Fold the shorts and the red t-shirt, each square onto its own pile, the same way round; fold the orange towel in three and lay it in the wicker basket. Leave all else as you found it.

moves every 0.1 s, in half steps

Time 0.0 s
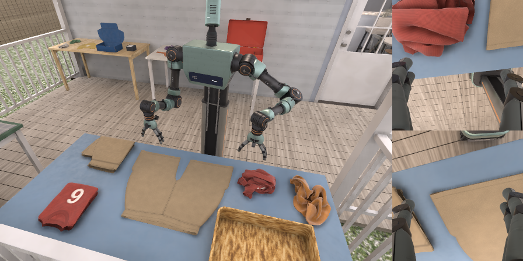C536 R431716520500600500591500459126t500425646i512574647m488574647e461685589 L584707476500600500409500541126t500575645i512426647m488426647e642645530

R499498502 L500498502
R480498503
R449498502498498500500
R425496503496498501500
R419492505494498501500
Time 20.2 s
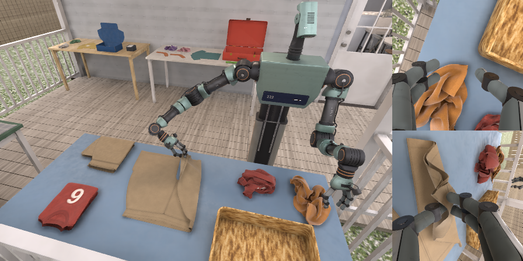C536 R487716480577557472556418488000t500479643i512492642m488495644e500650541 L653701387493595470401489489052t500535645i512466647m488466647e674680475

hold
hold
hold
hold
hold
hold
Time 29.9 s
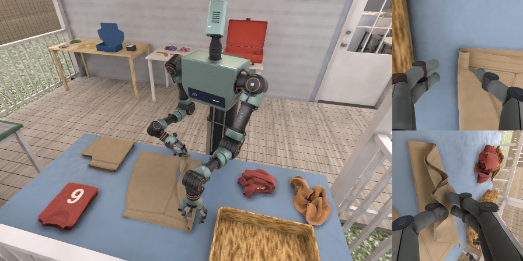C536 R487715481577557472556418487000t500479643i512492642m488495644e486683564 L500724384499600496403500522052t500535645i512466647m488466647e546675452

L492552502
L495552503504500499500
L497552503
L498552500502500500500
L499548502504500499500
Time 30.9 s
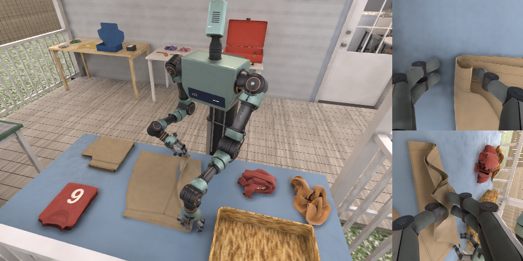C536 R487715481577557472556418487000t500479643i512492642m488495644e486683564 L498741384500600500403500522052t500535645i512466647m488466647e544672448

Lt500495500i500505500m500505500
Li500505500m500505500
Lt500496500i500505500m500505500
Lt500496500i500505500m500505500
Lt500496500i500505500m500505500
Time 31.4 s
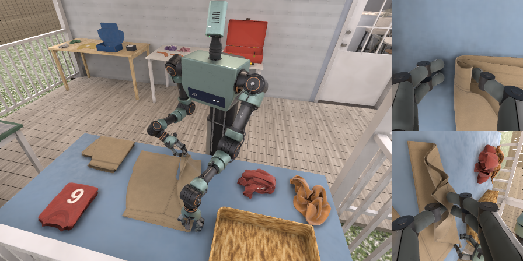C536 R487715481577557472556418487000t500479643i512492642m488495644e486683564 L498741384500600500403500523039t500528645i512473647m488473647e544672448

Lt500496500i500505500m500505500
Lt500496500i500505500m500505500
Lt500496500i500505500m500505500
Lt500496500i500505500m500505500
Lt500496500i500505500m500505500
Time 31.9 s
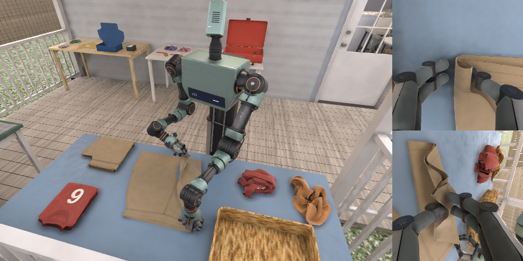C536 R487715481577557472556418487000t500479643i512492642m488495644e486683564 L498741384500600500403500523026t500523645i512480647m488480647e544672448

Lt500496500i500505500m500505500
Lt500496500i500505500m500505500
Lt500496500i500505500m500505500
Lt500496500i500505500m500505500
Lt500496500i500505500m500505500
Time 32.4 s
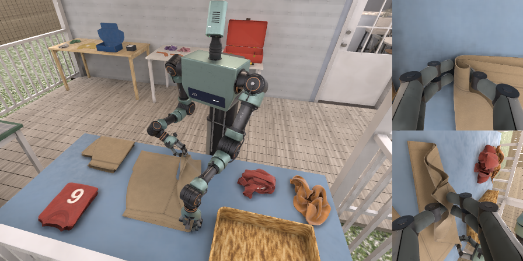C536 R487715481577557472556418487000t500479643i512492642m488495644e486683564 L498741384500600500403500523014t500517645i512486647m488486647e544672448

Lt500496500i500505500m500505500
Lt500496501i500505500m500505500
Lt500496501i500506500m500506500
Lt500495500i500506500m500506500
Lt500494500i500506500m500506500
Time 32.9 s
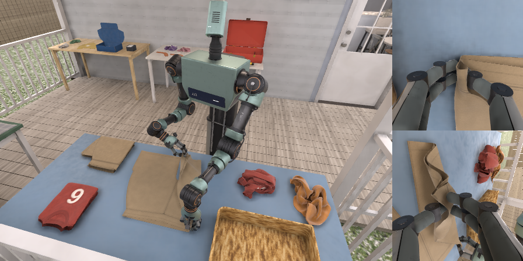C536 R487715481577557472556418487000t500479643i512492642m488495644e486683564 L498741384500600500403500523002t500512646i512493647m488493647e544672448

Lt500494499i500506499m500506499
Lt500495499i500507499m500507499
Lt500485493i500513494m500513494
Lt500472484i500522488m500522488
Lt500463475i500530482m500529482
hold
Li500529482
hold
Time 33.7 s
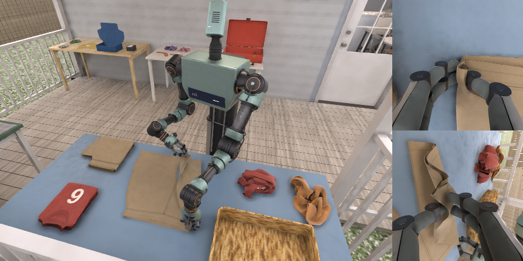C536 R487715481577557472556418487000t500479643i512492642m488495644e486683564 L498741384500600500403500523000t500510646i512495648m488496647e544672448

hold
hold
hold
L498498500
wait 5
R504500507500500498500 L499478502
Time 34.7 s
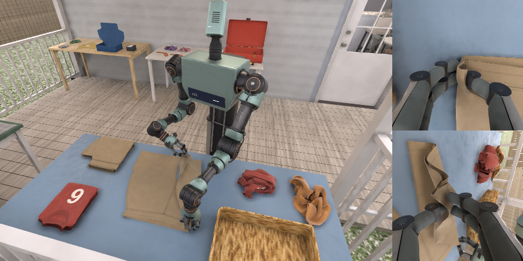C536 R487715481577557472556418487000t500479643i512492642m488495644e486683564 L498741384500600500403500523000t500510646i512495648m488496647e543672448

R505500513500498498500 L493458504
R506500517500498498500 L491450504
R506500517499498496500 L489450505
R506500517499498496500 L485454506500500498500
R506500517499498496500 L477456506499500496500
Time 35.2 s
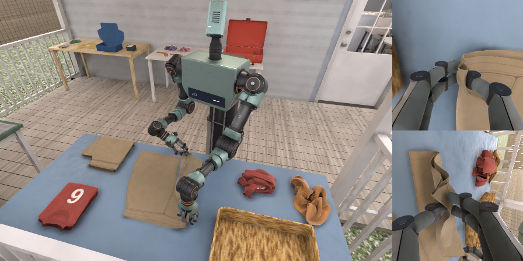C536 R488716485579555473554416488000t500479643i512492642m488495644e485683568 L494729385501600500403501523000t500510646i512495648m488496647e541672449

R506500515499498496500 L473458506499500496500
R506502515 L475462506499498496500
R505500511501498498500 L485474506
L497490503500500498500
R502498500
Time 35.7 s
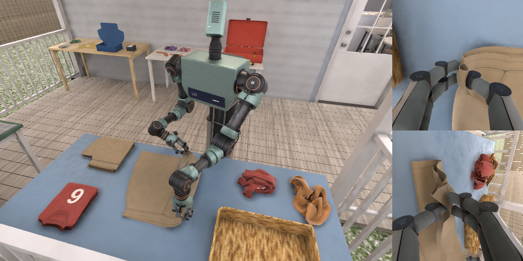C536 R489716488581553474552415489000t500479643i512492643m488495644e485682570 L490723386504600499403504522000t500510646i512495648m488496647e536669449

hold
hold
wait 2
B501498500
B504490500
B508477500
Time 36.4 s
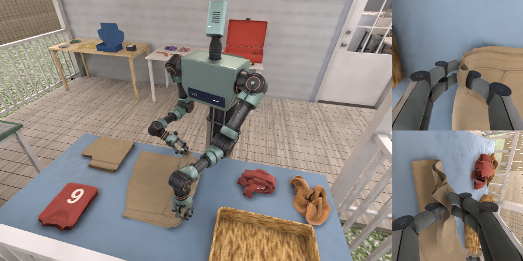C536 R488716488581553474552415488000t500479643i512492643m488495644e483682570 L489723386503600500403503522000t500510646i512495648m488496647e535669450

B513464500
Lt500465477 B517454500
R491500506 B520446500
B522441500
B522440500
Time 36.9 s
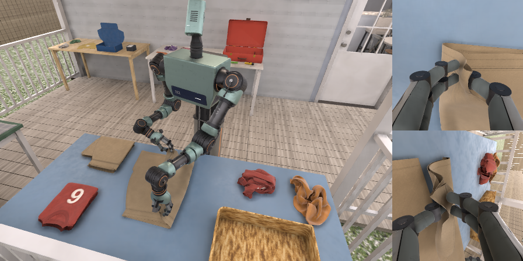C536 R462716494581553474552415488000t500479643i512492643m488495644e458682576 L463723392504600499403504522000t500510646i512495648m488496647e509669455

B523439500
B521444501
B518451500
B515459500
B511470500
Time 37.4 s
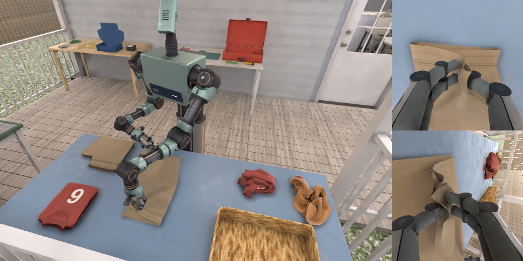C536 R432716501581553474552415489000t500479643i512492643m488495644e429682583 L433723399504600499403504522000t500510646i512495648m488496647e480669462

L508496500 B506483500
hold
hold
hold
hold
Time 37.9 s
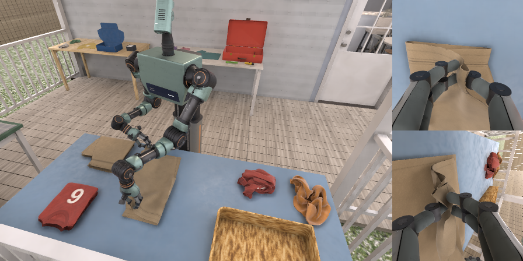C536 R429716501581553474552415489000t500479643i512492643m488495644e425682584 L430723400503600499403503522000t500510646i512495648m488496647e476669463

hold
hold
hold
hold
hold
